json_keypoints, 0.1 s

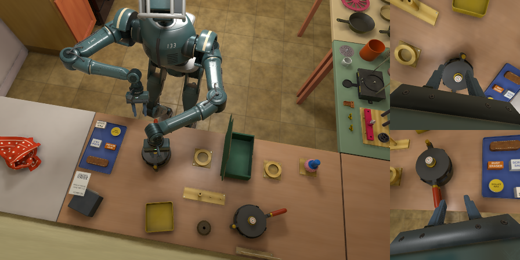R 400 -27 145, 52 21 -83, 36 -93 -1, 42. L 591 161 198, 14 5 -99, 36 -93 0, 50. Base. Camera 874 400 1335, -37 -10 -92, -31 95 3
{"right": {"points": [337.6, -51.8, 244.0, 388.7, 2.3, 144.9, 411.0, -55.7, 144.2]}, "left": {"points": [574.6, 154.5, 316.5, 603.9, 127.7, 197.9, 578.7, 193.5, 197.8]}, "base": [0.0, 0.0, 0.000]}

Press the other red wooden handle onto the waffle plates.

{"right": {"points": [337.9, -51.3, 243.8, 389.2, 2.6, 144.6, 411.3, -55.5, 144.0]}, "left": {"points": [574.8, 154.2, 315.9, 604.0, 127.6, 197.3, 578.9, 193.3, 197.2]}, "base": [0.1, 0.1, 0.000]}
